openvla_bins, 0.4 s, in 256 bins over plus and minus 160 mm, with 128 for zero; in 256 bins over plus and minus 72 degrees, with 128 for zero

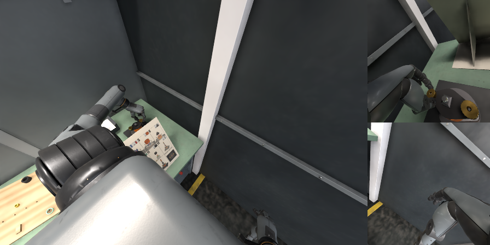R 308 455 545, 0 61 79, 64 -61 47, 96, tips 17 -13 122, 29 106 123, 6 107 125, -18 107 121. L -294 -20 840, 3 66 75, -99 13 -8, 8, tips 17 -29 123, 25 -62 124, 6 -44 65, -13 -41 58. Base. Head 40 52. Camera 1544, 0 -62 -78

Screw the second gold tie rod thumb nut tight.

128 128 128 128 128 128 255 128 128 128 128 128 128 128 128 128 128 128 128 129 127 128 127 141 145 0 129 121 124 128 135 124 128 127 127 128 127 127 128 128 128 128 128
